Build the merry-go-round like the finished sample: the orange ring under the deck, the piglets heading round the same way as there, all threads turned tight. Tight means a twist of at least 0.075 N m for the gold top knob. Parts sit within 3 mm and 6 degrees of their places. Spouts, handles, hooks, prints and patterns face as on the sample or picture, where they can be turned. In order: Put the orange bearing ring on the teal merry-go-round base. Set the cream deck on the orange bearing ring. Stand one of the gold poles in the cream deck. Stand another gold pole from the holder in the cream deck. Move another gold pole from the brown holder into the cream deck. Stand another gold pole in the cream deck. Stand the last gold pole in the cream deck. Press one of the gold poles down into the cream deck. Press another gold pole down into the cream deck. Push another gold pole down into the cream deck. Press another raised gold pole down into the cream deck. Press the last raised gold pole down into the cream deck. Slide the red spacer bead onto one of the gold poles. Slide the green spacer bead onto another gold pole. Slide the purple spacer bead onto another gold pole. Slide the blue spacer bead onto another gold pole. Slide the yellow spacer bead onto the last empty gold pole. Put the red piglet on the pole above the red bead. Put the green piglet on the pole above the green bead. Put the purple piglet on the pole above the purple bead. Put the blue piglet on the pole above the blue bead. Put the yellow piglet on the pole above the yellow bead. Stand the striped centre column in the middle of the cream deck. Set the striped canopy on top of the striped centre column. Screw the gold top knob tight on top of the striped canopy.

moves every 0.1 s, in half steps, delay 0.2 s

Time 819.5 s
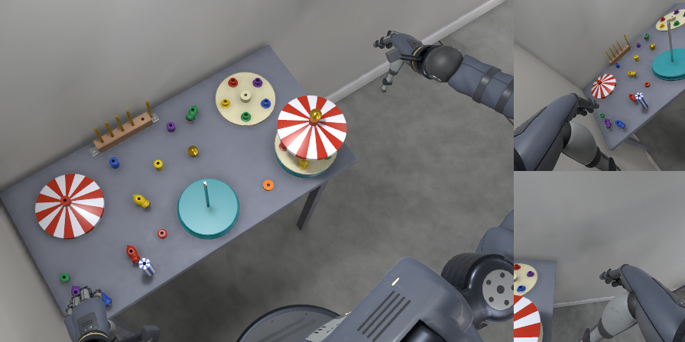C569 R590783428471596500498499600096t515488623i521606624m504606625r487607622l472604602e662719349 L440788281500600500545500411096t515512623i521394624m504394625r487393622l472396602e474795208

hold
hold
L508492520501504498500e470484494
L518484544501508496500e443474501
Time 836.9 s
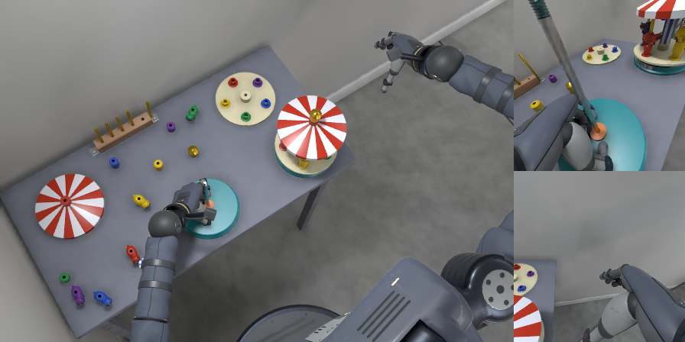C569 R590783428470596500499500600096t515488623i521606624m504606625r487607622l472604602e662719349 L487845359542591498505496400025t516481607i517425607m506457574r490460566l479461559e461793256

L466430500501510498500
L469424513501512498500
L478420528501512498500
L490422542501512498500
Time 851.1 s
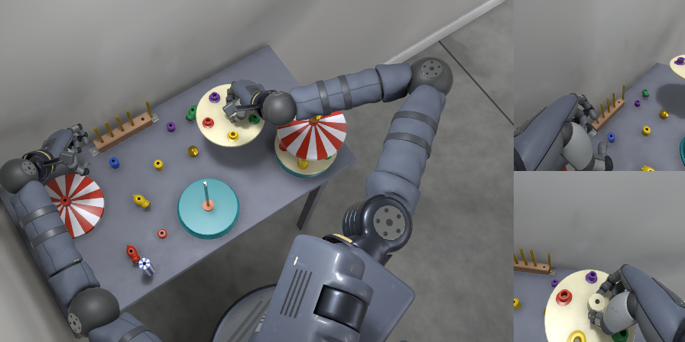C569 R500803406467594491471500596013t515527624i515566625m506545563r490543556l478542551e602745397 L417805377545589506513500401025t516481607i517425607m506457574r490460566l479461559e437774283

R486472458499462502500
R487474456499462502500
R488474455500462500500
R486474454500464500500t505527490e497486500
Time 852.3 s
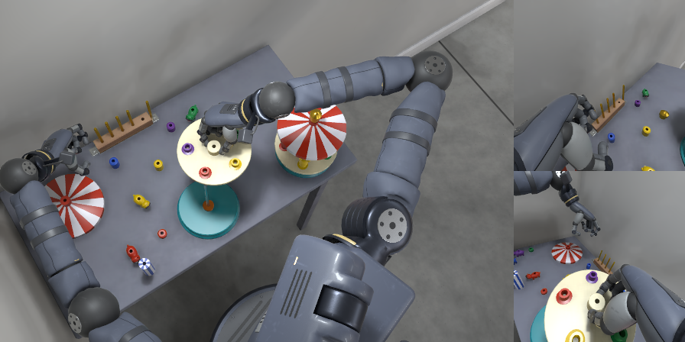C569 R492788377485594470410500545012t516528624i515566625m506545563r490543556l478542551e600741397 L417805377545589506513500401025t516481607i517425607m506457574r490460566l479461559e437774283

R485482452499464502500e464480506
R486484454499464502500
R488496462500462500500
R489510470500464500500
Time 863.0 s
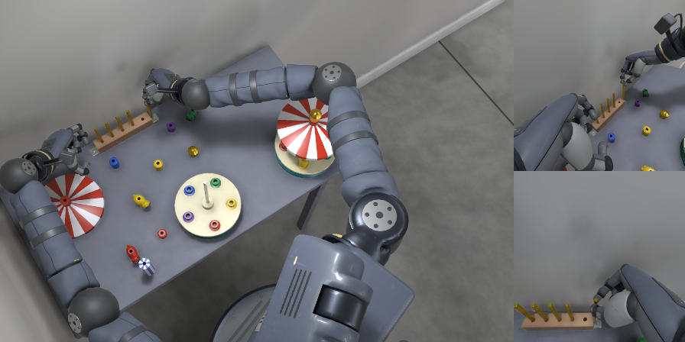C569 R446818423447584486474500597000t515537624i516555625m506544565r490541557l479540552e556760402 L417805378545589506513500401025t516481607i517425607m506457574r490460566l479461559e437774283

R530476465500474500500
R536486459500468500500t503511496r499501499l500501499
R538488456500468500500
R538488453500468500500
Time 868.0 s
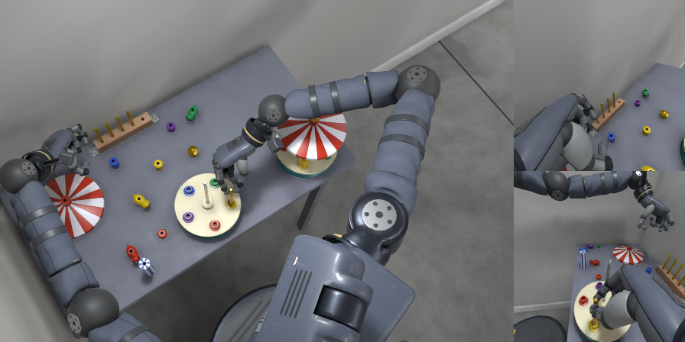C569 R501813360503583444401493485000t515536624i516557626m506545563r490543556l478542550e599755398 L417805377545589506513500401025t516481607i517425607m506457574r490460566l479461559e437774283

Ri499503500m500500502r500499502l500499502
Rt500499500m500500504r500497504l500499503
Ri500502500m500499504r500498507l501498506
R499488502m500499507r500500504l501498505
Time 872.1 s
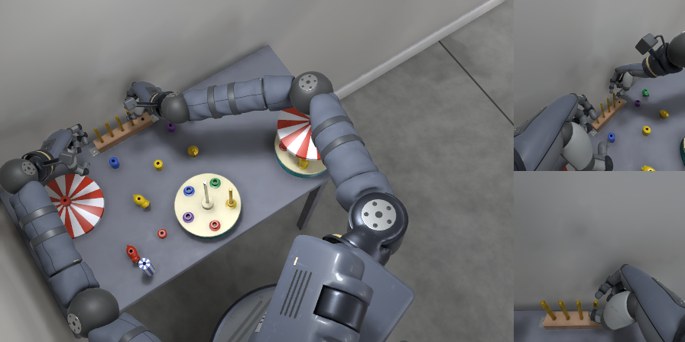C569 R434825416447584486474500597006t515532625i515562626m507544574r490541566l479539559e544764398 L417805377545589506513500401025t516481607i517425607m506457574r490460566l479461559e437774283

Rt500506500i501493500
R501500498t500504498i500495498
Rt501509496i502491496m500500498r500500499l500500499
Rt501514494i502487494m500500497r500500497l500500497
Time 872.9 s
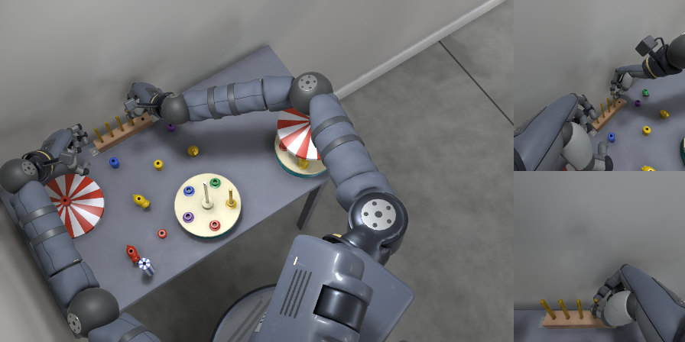C569 R434826416447584486474500597000t515538624i516555626m507544572r490541564l479539557e544764398 L417805377545589506513500401025t516481607i517425607m506457574r490460566l479461559e437774283

Rm500500497r500500497l500500498
R500494500t502513495m500500497r500501497l500500498
R500472500
R500448500m500500497r500501497l500501498e503468507
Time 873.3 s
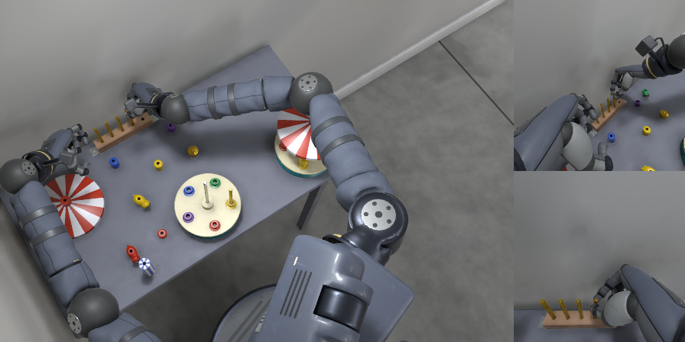C569 R434826416447584486474500597000t515538624i516555625m507544568r490541560l479540554e544764398 L417805377545589506513500401025t516481607i517425607m506457574r490460566l479461559e437774283

R505434496
R511434491500496500500
R528452478500484500500t502513496m500501498r500501499l500501499
R545474468500474500500
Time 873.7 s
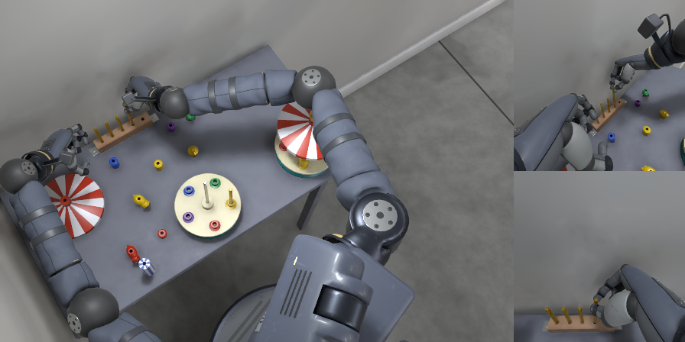C569 R434818416447584486474500597000t515538624i516555625m507544566r490542558l479540552e546759399 L417805377545589506513500401025t516481607i517425607m506457574r490460566l479461559e437774283

R554486462500470500500e563482515
R556486459500468500500
R557486457500466500500
R557490457500466500500
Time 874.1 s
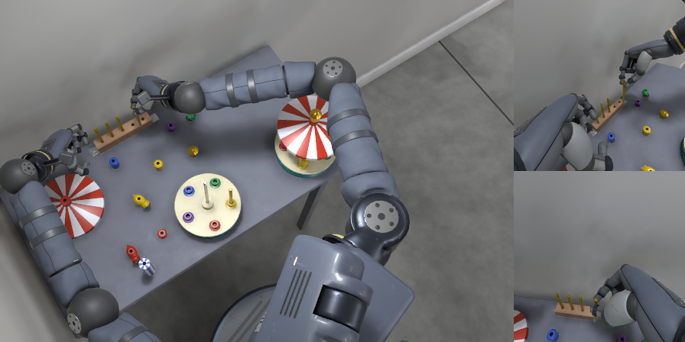C569 R441809411450584479462500592000t515538624i516555625m507545563r490542556l478541551e557754402 L417805377545589506513500401025t516481607i517425607m506457574r490460566l479461559e437774283

R561490455500464500500
R565492453498462499500e563482500
R567496450498462499500e563482498
R566496448500462500500e561486494 Le500500500
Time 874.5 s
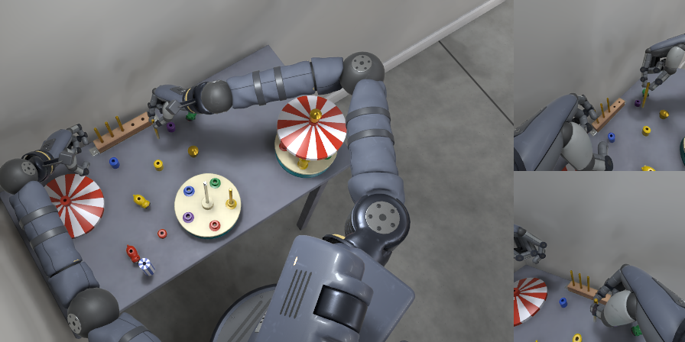C569 R456806400457584467437499578000t515538624i516555625m507545563r490542556l478541551e571752404 L417805377545589506513500401025t516481607i517425607m506457574r490460566l479461559e437774283

R566500448500462500500e557490491 Le500502500
R566502448500462500500
R564504450500460500500
R563506452498462499500
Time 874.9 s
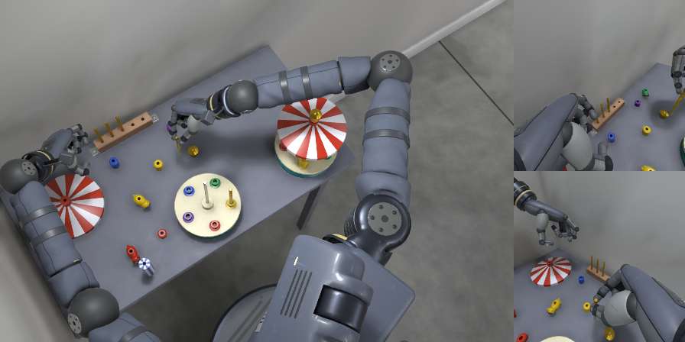C569 R471806388468584456418499558000t515538624i516555625m507545563r490542556l478541551e585749402 L417805377545589506513500401025t516481607i517425607m506457574r490460566l479461559e437774283

R554512458498468499500
R541516466500474500500
R525518478500484500500
R512514489500492500500
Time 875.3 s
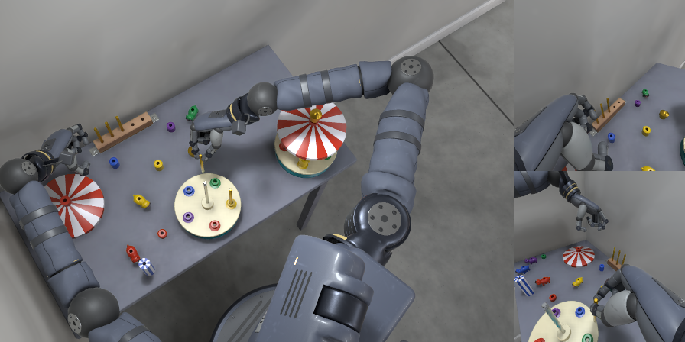C569 R484807378481584449406499534000t515538624i516555625m507545563r490542556l478541551e595750400 L417805377545589506513500401025t516481607i517425607m506457574r490460566l479461559e437774283

R505508496498496499500
hold
hold
R508504499
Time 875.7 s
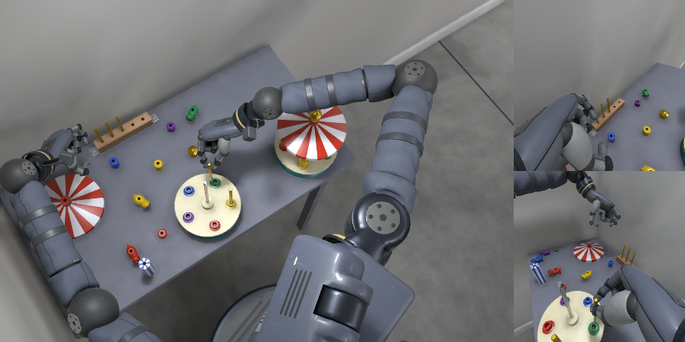C569 R488810374485584448404499527000t515538624i516555625m507545563r490542556l478541551e597751399 L417805377545589506513500401025t516481607i517425607m506457574r490460566l479461559e437774283

R517508497
R514510498499500502500
R507508500
R502510501
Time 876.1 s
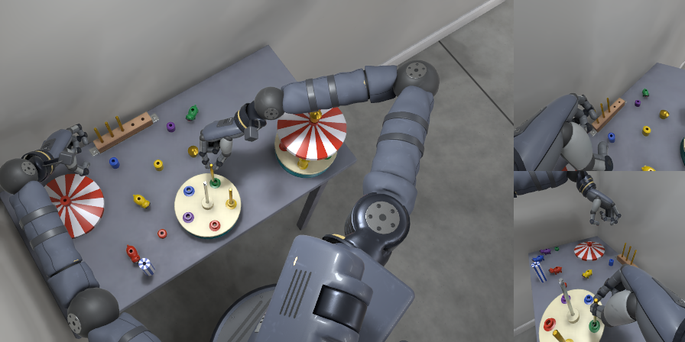C569 R489811374485584447404500526000t515538624i516555625m507545563r490542556l478541551e598752399 L417805377545589506513500401025t516481607i517425607m506457574r490460566l479461559e437774283

R500512500
R498514499
R500512500
R501504498
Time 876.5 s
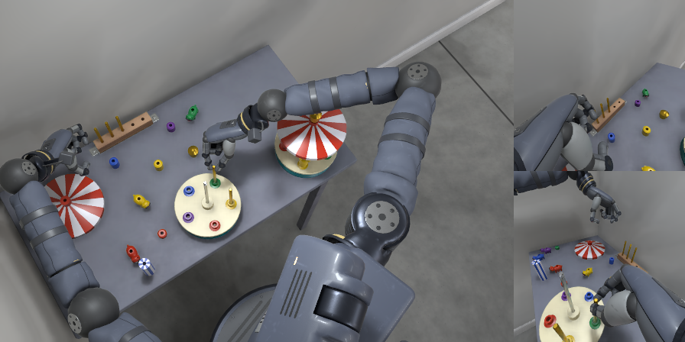C569 R491813374484583447404499526000t515538624i516555625m507545563r490542556l478541551e599753398 L417805377545589506513500401025t516481607i517425607m506457574r490460566l479461559e437774283

R501496498
hold
hold
hold
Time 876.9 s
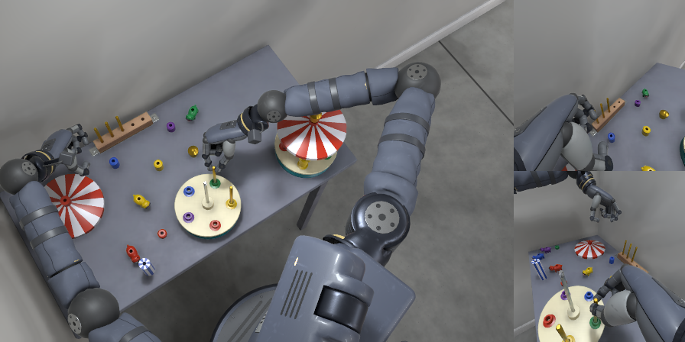C569 R491814374485583447404499526000t515538624i516555625m507545563r490542556l478541551e599753399 L417805377545589506513500401025t516481607i517425607m506457574r490460566l479461559e437774283

hold
Rt501507498i501493498
Rt501500500i500499500
Rt500498500i500501500
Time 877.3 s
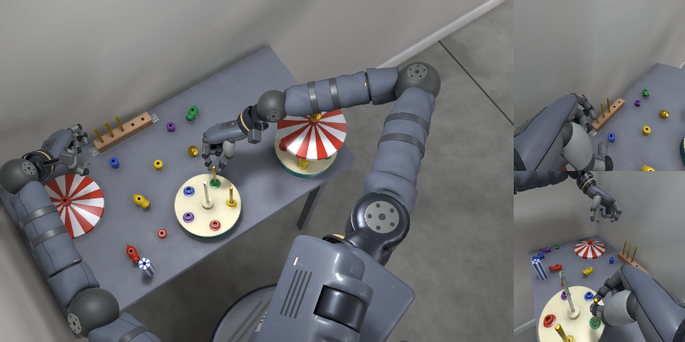C569 R491813374485583447404499526000t515538624i516555625m507545563r490542556l478541551e599753399 L417805377545589506513500401025t516481607i517425607m506457574r490460566l479461559e437774283

Rt500497500i500503500
Rt500497500i500504500
Rt500495500i499506500m500500502r500499502l500499501
Rm500501504r500499504l500499504
Rm500499507l500499503
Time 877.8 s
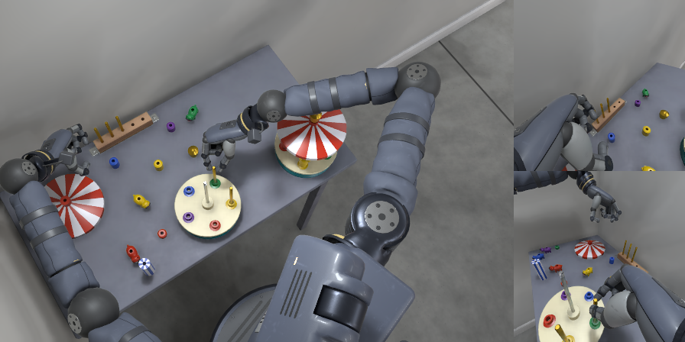C569 R491813374485583447404499526002t515535625i516558626m507545563r490542556l478541551e599753399 L417805377545589506513500401025t516481607i517425607m506457574r490460566l479461559e437774283

Rm499499504r500499507l501499505
Rm499498505r500499505l500500503
R500488500m500499504r500499505l500500503
R500468500l500500502
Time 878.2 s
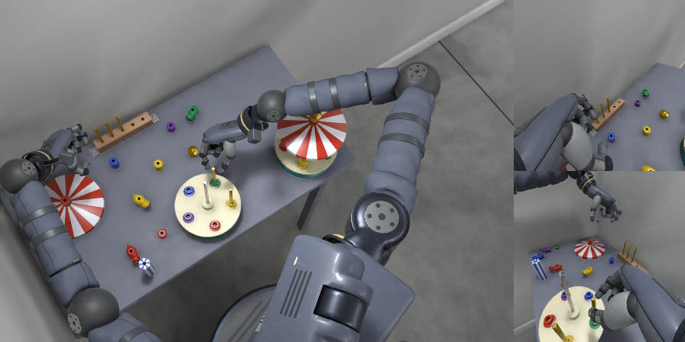C569 R491813374485583447404499526008t515531625i515563626m507544569r490541561l478540555e599753399 L417805377545589506513500401025t516481607i517425607m506457574r490460566l479461559e437774283

R496452502500508500500m500500502l501499502
R488446506500520500500m500501502l501499502e507478497 Le500500500
R471458516500526500500
R449484530501530498500
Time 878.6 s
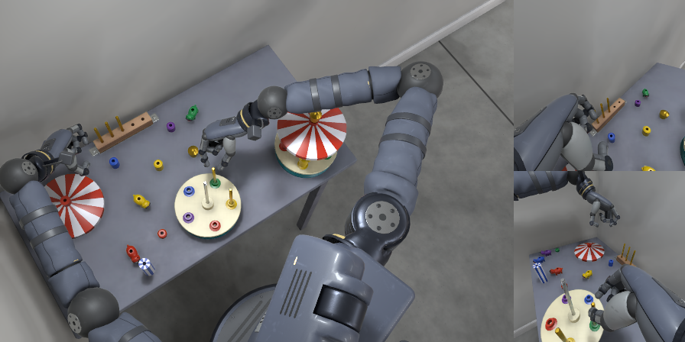C569 R491809374484583447404499527007t515531625i515563626m507543573r490540566l478540558e600751398 L417805377545589506513500401025t516481607i517425607m506457574r490460566l479461559e437774283

R434506539501530498500
R428510543500530500500
R430512541500532500500
R434512539500532500500
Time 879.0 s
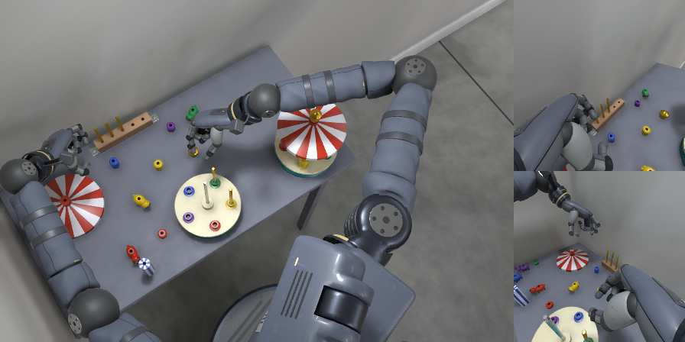C569 R482803379475584452411499546008t515531625i515563626m507544574r490540566l479539559e593748400 L418805377545589506513500401025t516481607i517425607m506457574r490460566l479461559e437774283

R431514539500532500500
R425518545500536500500e425514506
R421522547500538500500e422516504
R421526547500536500500e418522499
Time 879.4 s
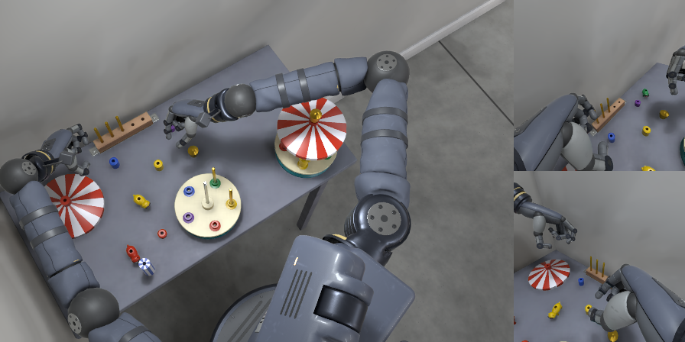C569 R465806390463584459425500567008t515531625i515563626m507544574r490540566l479539560e580750403 L417805377545589506513500401025t516481607i517425607m506457574r490460566l479461559e437774283

R422530545502536501500e414526493
R423530544502538501500
R424532542501538498500
R427532541501536498500
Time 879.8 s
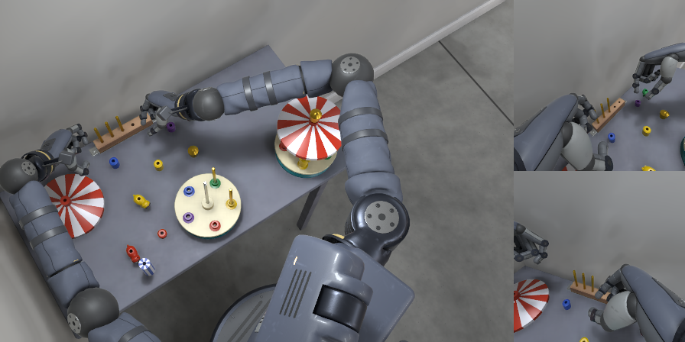C569 R447811400454584470446500584008t515531625i515563626m507544574r490540566l479539560e562754403 L417805377545589506513500401025t516481607i517425607m506457574r490460566l479461559e437774283

R437534537500530500500
R454536527500522500500
R474534516500514500500e457516482
R488526506
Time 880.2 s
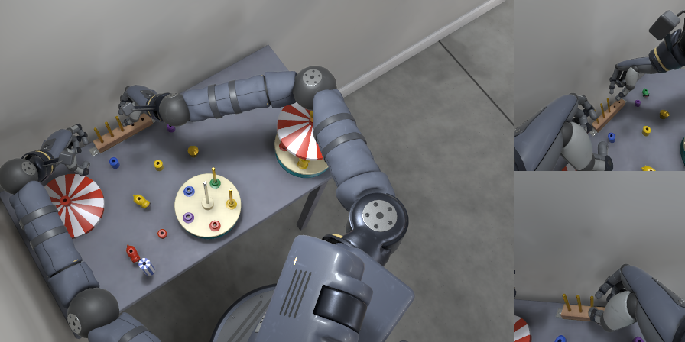C569 R433817409449584481466500594008t515531625i515563626m507544574r490540566l479539560e544761399 L417805377545589506513500401025t516481607i517425607m506457574r490460566l479461559e437774283

R496514502
R500508500500502500500
hold
hold
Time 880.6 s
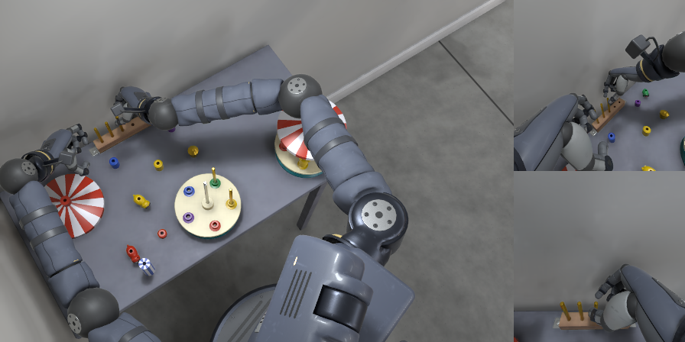C569 R428823412447584486474500597008t515531625i515563626m507544574r490540566l479539560e538763396 L417805377545589506513500401025t516481607i517425607m506457574r490460566l479461559e437774283

hold
R500506500
R502512501t500505500i501494500
R500510500
Rt500506500i501493500
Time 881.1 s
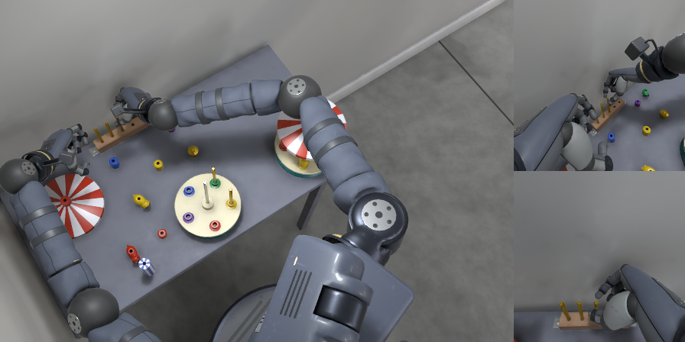C569 R428824412447584486475500597008t515531625i515563626m507544574r490540566l479539560e538764396 L417805377545589506513500401025t516481607i517425607m506457574r490460566l479461559e437774283

Rt500505500i501493500
Rt500505500i501494500
Rt500502499i501496498
Rt500507497i501492496m500500498r500500499l500500499
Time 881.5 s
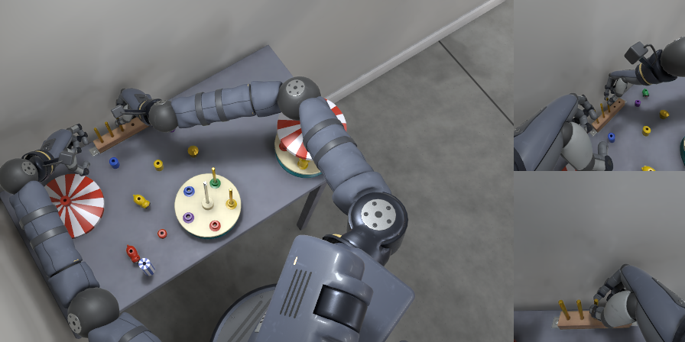C569 R428826412447584486475500597000t515536625i516557626m507544574r490540566l479539560e538765395 L417805377545589506513500401025t516481607i517425607m506457574r490460566l479461559e437774283

Rt501512495i502488495m500500497r500500497l500500497
Rt501514495i502487495l501500497
Rm500500497r500500497
Rm500500497r500500497l501501498
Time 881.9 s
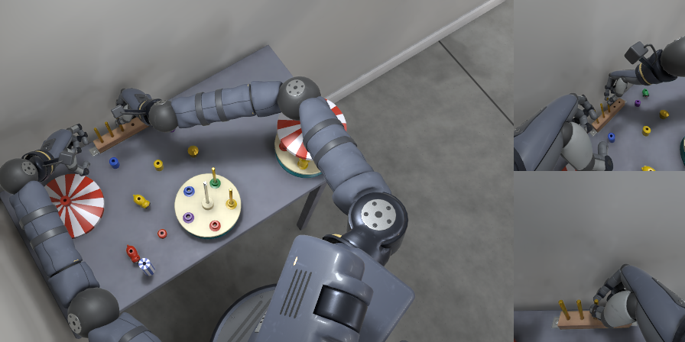C569 R428826412447584486475500597000t515537624i516554625m507544573r490540565l479539558e538765395 L417805377545589506513500401025t516481607i517425607m506457574r490460566l479461559e437774283

Rt502512496m500500497l500500498
Rm500500497r500500497l500500498
R500496500m500500497r500500497l500500498
R500474500
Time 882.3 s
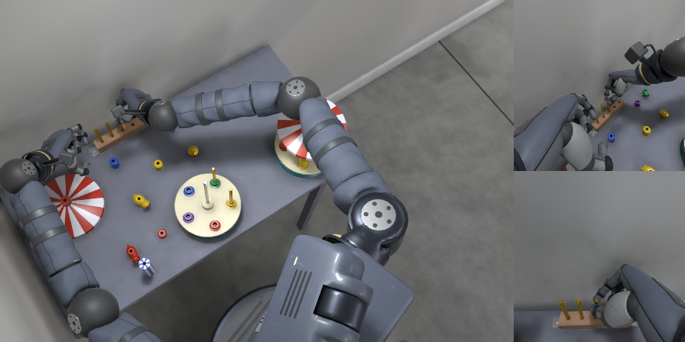C569 R428825412447584486475500597000t515537624i517554626m507544569r490540561l479540555e538765395 L417805377545589506513500401025t516481607i517425607m506457574r490460566l479461559e437774283

R503448500m500500497r500501497l500501498
R505434496501498498500
R511434488501496498500e521462512
R531450470500488500500t503512496m500501498r499501499l500501499e536468518
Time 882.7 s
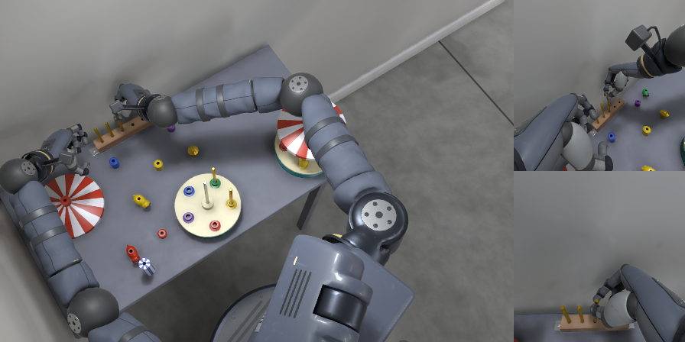C569 R428818412447584486475500597000t515537624i517554626m507544566r491540558l479540553e539762396 L417805377545589506513500401025t516481607i517425607m506457574r490460566l479461559e437774283

R551470452500478500500e560478523
R563482442500474500500e568488521
R567484440500472500500m500500499r500501499l500501499e571490518
R565488438500472500500e570486515
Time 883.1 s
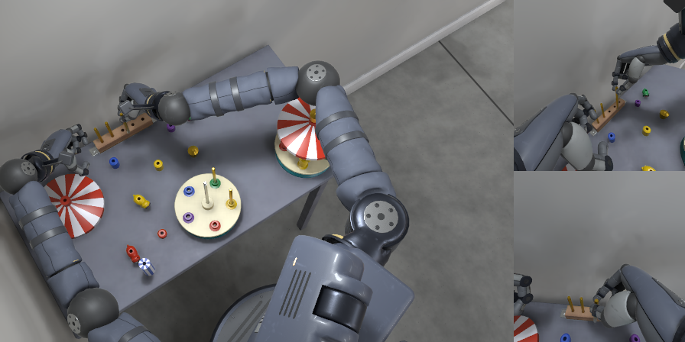C569 R434809406449584482466500594000t516537624i517554625m507545564r490541557l478541552e547756400 L417805377545589506513500401025t516481607i517425607m506457574r490460566l479461559e437774283

R565492438500472500500
R569494433498470499500
R574496430498468499500
R576500426500468500500e568496501
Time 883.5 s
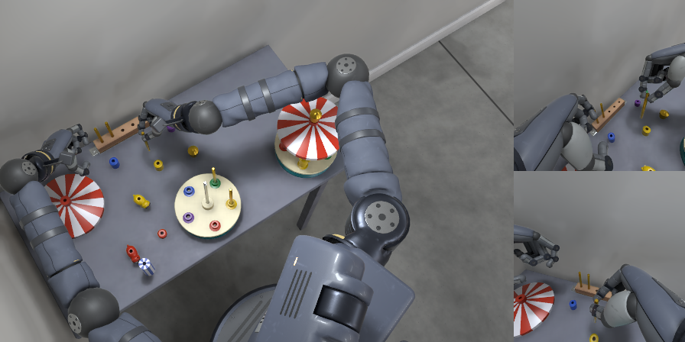C569 R450806390454584472446499584000t516537624i517554625m507545563r490542556l478542551e561754403 L417805377545589506513500401025t516481607i517425607m506457574r490460566l479461559e437774283

R575506428500470500500e564494499
R563512439500474500500e551498497
R546516452500478500500
R528518471498486499500
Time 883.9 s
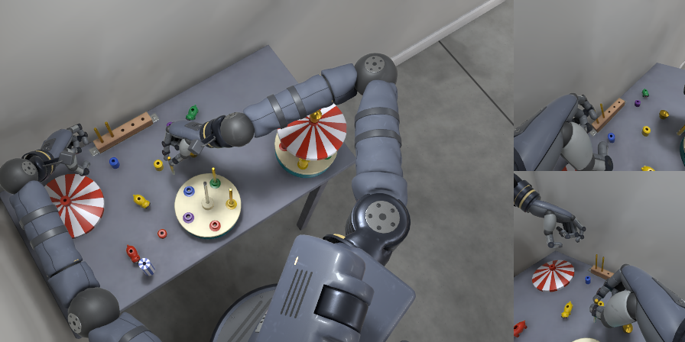C569 R466807375461584462429499570000t516537624i517554625m507545563r490542556l478542551e576753403 L417805377545589506513500401025t516481607i517425607m506457574r490460566l479461559e437774283

R515514486498492499500
R506508495
hold
hold
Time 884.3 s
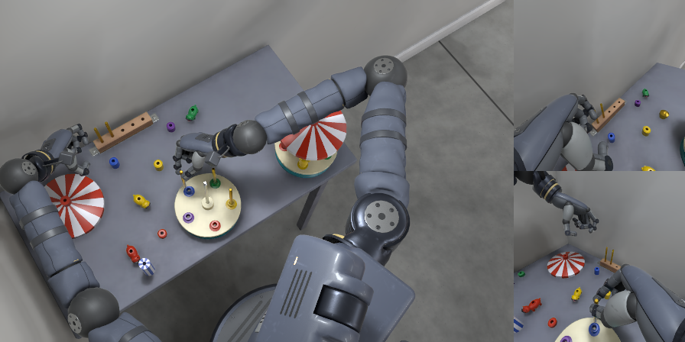C569 R472810369465584459423499563000t516537624i517554625m507545563r490542556l478542551e582754403 L417805377545589506513500401025t516481607i517425607m506457574r490460566l479461559e437774283

hold
R508504496
R513506492502500501500
R512508494
R505508496
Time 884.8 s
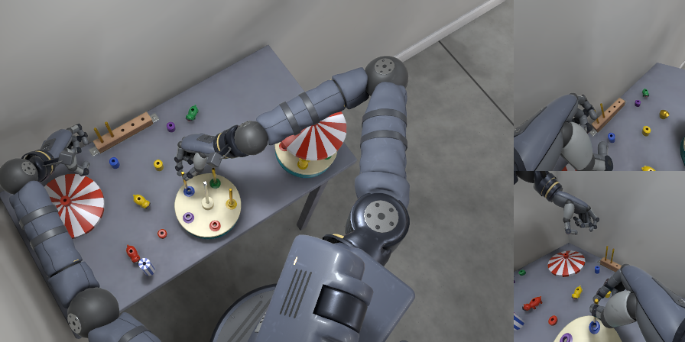C569 R473810369465584458422499563000t516537624i517554625m507545563r490542556l478542551e582754403 L417805377545589506513500401025t516481607i517425607m506457574r490460566l479461559e437774283

R501510498
R500512500
R500514500
R500512500
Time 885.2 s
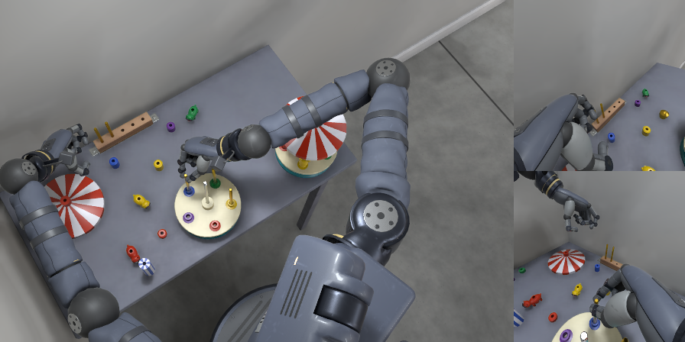C569 R474813368465584459422498563000t516537624i517554625m507545563r490542556l478542551e584755402 L417805377545589506513500401025t516481607i517425607m506457574r490460566l479461559e437774283

R500502500
R500496500
R500496500
hold
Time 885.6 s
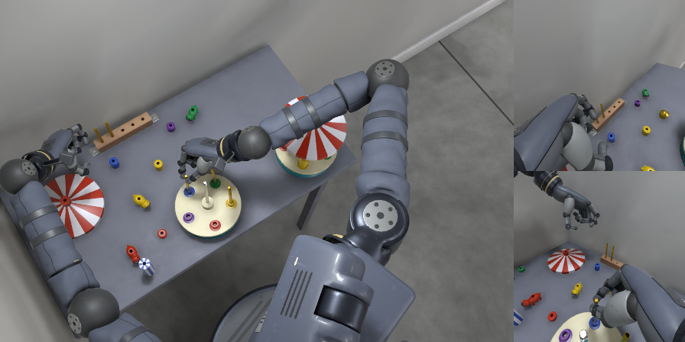C569 R474814368465584459422498563000t516537624i517554625m507545563r490542556l478542551e583756402 L417805377545589506513500401025t516481607i517425607m506457574r490460566l479461559e437774283

hold
hold
hold
Rt502511496i501489496r500501500
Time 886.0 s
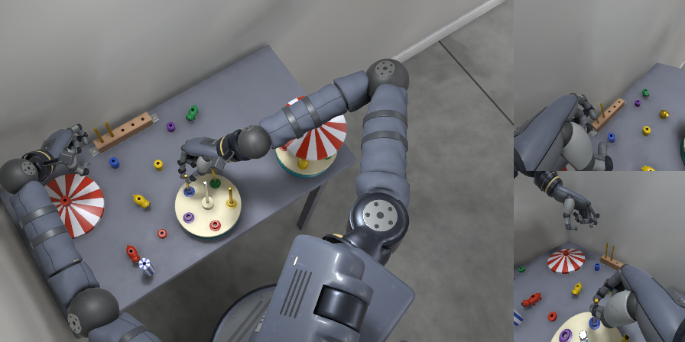C569 R474813368465584459422498563000t516537624i517554625m507545563r490542556l478542551e583756402 L417805377545589506513500401025t516481607i517425607m506457574r490460566l479461559e437774283

Rt501505498i501495498
Rt500499500i500501500r500499500
Rt500498500i500502500r500499500
Rt500497500i500503500
Rt501496500i500504500
Rt500495500i499506500m500500502r500500503l500499501
Rm500499507r500499504l501498505
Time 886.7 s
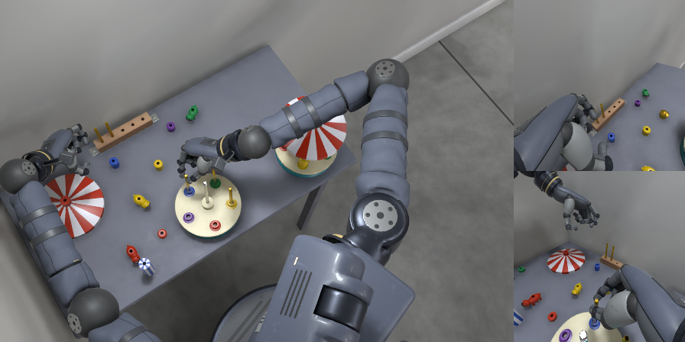C569 R474813368465584459422498563001t515535624i516557626m507545563r490542556l478542551e583756402 L417805377545589506513500401025t516481607i517425607m506457574r490460566l479461559e437774283

Rt499499500m500499505r500499508l500498504
Rm500497505r500499506l501498504
Rm500499504l500499504
Rm500499504r500500502l501499504
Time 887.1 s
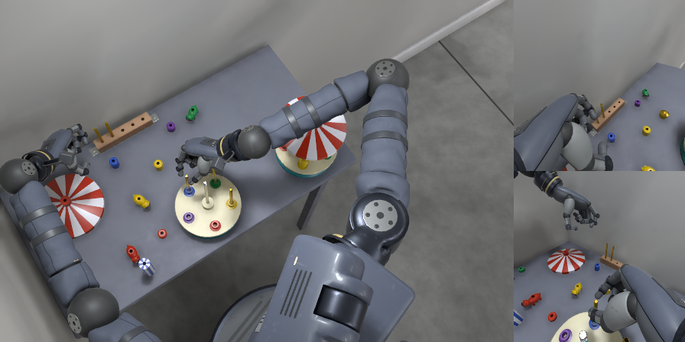C569 R474813368465584459422498563007t516530624i516562626m507544568r490541560l478540554e583756402 L417805377545589506513500401025t516481607i517425607m506457574r490460566l479461559e437774283

Rr500500502l500500503 Le490492493
Rm499500502 Le485486490
Rm499501502 Le487484491
L500496500e490484490
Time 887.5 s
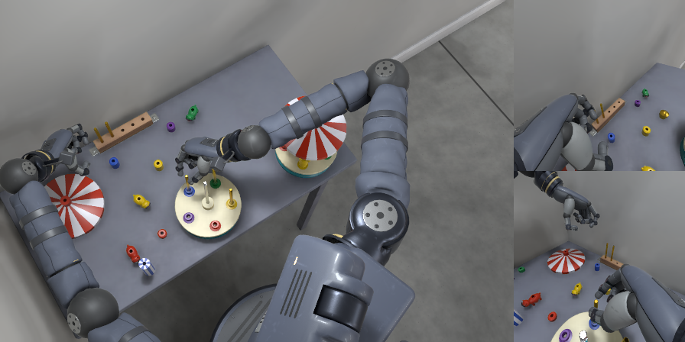C569 R474813368465584459422498563006t515531624i516563626m507542572r490540565l479539559e583756402 L417805377545589506513500401025t516481607i517425607m506457574r490460566l479461559e436773283

L501480498e489482492
L503460502
L518466515507502505500
L540490533513502509500
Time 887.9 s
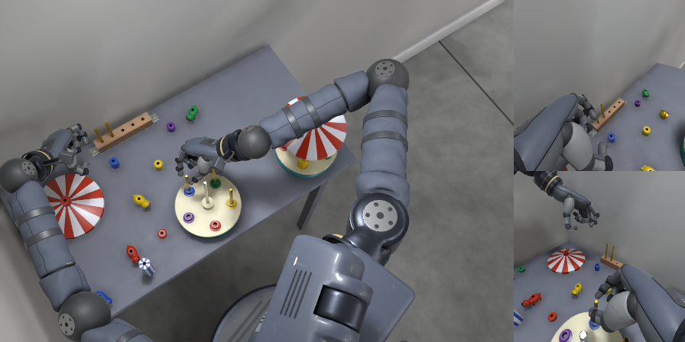C569 R474813368465584459422498563007t515531624i516563626m506543574r490540566l478539559e584756402 L417803377545589506513500401025t516481607i517425607m506457574r490460566l479461559e434770281

L554512545518504513500
L562524551520504514500
L569534548523504516500
L571536542525504517500
